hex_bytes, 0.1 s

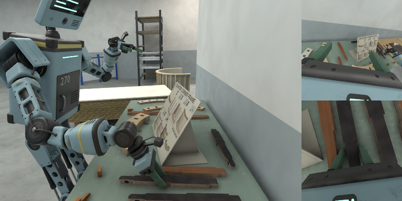R 29 455 585, 57 82 -5, -9 0 -100, 43. L -103 33 1380, 78 30 -55, -55 -8 -83, 110. Base. Camera 471, -1 27 96, 100 2 0

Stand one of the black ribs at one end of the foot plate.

7FB800805800800800F56800800800800800800000800800800
